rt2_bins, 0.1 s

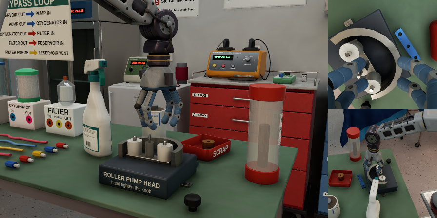R 703 -225 143, -1 0 -100, 90 -43 0, 47, tips 18 -32 147, 18 31 147, -18 31 146, -18 -31 147. Base. Camera -42 -624 352, 87 45 -20, 46 -89 0

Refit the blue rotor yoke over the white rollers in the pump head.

0 135 127 128 129 128 109 119 128 125 128 128 131 128 128 131 128 128 125 128 128 128 128
